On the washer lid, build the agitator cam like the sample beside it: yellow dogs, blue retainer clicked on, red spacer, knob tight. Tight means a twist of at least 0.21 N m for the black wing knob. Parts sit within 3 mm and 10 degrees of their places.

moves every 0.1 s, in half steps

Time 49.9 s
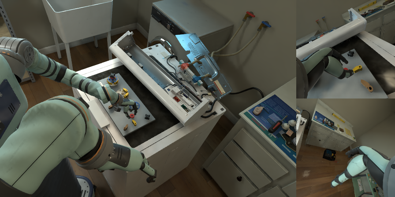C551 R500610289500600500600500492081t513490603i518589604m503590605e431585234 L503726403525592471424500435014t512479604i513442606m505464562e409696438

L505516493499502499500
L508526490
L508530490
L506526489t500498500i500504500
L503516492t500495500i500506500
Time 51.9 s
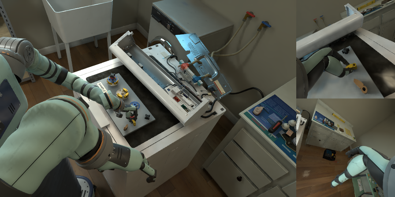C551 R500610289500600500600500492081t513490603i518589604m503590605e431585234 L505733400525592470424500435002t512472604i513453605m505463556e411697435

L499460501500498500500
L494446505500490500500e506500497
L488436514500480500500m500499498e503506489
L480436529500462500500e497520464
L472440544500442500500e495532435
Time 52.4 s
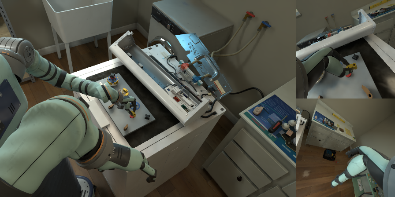C551 R500610289500600500600500492081t513490603i518589604m503590605e431585234 L503718406532592476440500420002t512472604i513453605m505462553e411699432

L465454554501426501500e496536409
L460470560503416500500e502534395
L460484563503412500500e509524394
L460492563501412501500e519514399
L461496565501410501500e531502407
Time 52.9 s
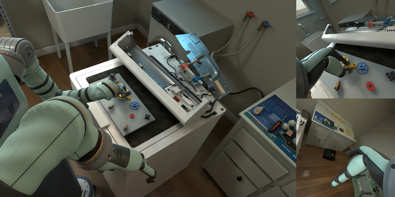C551 R500610288500600500600500492081t513490603i518589604m503590605e431585234 L493712424540592504514498401003t512472604i513453605m505462553e412706406

L461500565504410502500e541492420
L460502563503412503500e549484444
L463504563501414501500e555480466
L467510559503420500500e557476462
L472520550504432502500e556472455
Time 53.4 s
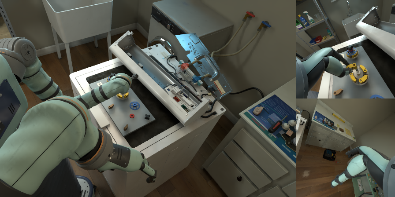C551 R500610289500600500600500492081t513490603i518589604m503590605e431585234 L483714441525592531580499440003t512472604i513453605m505462553e425702391

L479530533503454503500e539478465
L486536518501474501500e519488480
L491536508501486501500e506496489
L497528503e500500497
L499516501e497502500
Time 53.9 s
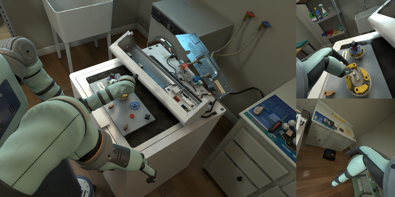C551 R500610288500600500600500492081t513490603i518589604m503590605e431585234 L481723445517592535590501456003t512472604i513453605m505462553e430699386

L499506501e497500500
L497502500
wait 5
L499498501
hold
L499498501
hold
hold
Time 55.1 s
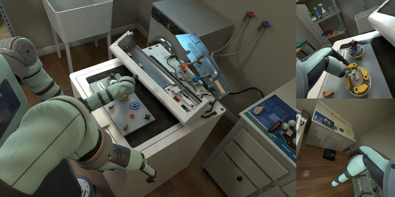C551 R500610289500600500600500492081t513490603i518589604m503590605e431585234 L481724445517592535590501456003t512472604i513453605m505462553e430699386

L499498501500498497500
L499498501500496497500
L499500501499496499500
L499502501499496499500
L499506501
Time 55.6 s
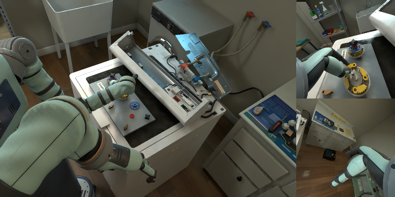C551 R500610289500600500600500492081t513490603i518589604m503590605e431585234 L481725445517592536591499458003t512472604i513453605m505462553e430699386

L497510500
L496510501
L497510500
L497510500
L497506500
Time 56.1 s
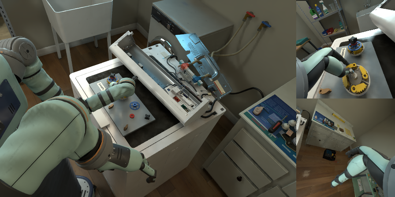C551 R500610289500600500600500492081t513490603i518589604m503590605e431585234 L481728445517592536591499459003t512472604i513453605m505462553e430699385

L499502501
L499500501
Lt503486496i502512496
hold
hold
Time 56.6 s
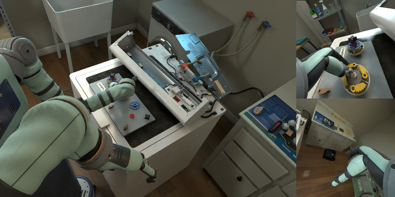C551 R500610288500600500600500492081t513490603i518589604m503590605e431585234 L481729446517592536591499459002t513472604i513452606m505462553e430699386

hold
Lt502491497i502511496
Lt501497499i501504499
Lt500501500i500499500
L497498500t500501500
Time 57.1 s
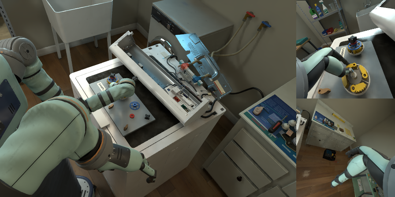C551 R500610288500600500600500492081t513490603i518589604m503590605e431585234 L481729445517592536591499459004t513473604i514451606m505462553e430699386

Lt500501500i499498500
Lt500502500i499498500
Lt500505500i499493499m500500501
Lt500506500i500494499m500500502
Lt500506500i500496499m500501506
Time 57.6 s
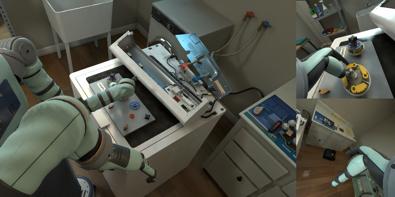C551 R500610289500600500600500492081t513490603i518589604m503590605e431585234 L480729445517592536591499459009t513475604i513445605m505462554e430699385

Lt500506500i500499500m500501504
Lt500507501m500501505
L500498500m500500505
Lt499507501
L500498500
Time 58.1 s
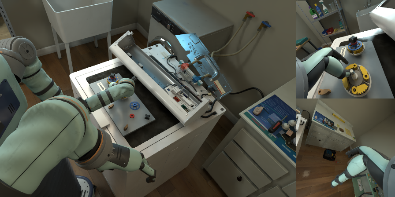C551 R499610289500600500600500492081t513490603i518589604m503590605e431585234 L480729446517592536591499459011t513477604i513444605m505464561e430699386

L500496500t499507501
L500492500t499507501
L500488500
L500474500t500506501
L500458500t500510501i500496500
